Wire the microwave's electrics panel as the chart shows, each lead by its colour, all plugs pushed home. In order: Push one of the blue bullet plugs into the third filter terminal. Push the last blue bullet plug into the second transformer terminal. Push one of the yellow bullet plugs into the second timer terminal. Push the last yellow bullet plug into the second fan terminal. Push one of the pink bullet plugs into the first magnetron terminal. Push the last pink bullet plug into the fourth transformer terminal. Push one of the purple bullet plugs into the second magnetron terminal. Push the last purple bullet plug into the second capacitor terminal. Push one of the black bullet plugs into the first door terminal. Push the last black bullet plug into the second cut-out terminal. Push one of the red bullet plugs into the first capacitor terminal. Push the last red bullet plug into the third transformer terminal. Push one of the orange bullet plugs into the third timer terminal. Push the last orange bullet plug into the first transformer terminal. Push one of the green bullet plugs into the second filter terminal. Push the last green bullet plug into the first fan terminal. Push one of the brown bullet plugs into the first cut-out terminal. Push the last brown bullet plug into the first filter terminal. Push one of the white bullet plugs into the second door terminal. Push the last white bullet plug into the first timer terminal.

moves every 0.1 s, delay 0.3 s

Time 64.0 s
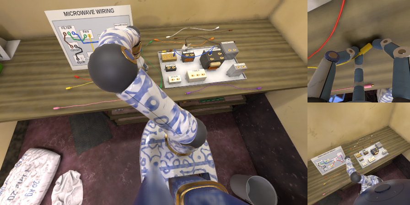C566 R475646364497600499574502433021t500492647i533519648m492505647e479548291 E493566

R497501498507500478500i504501497
R496501499508499474500i502501498m501499500
R496501499509499472500i500501500
R496502499509500472500t500499501i499500501m501498500e465550477
R497502499509500473500e470551481
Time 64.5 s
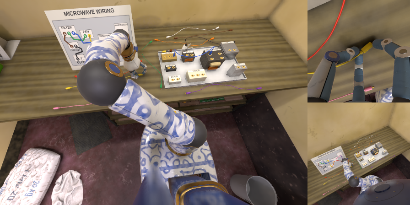C566 R474646363518598506574491433022t500492646i535519646m493504647e471555285 E493566

R498502499508500476500t500498502
R499502499506500482500
R499502499503500489500t500497502m500501500
Rt500496502
Rt500495501
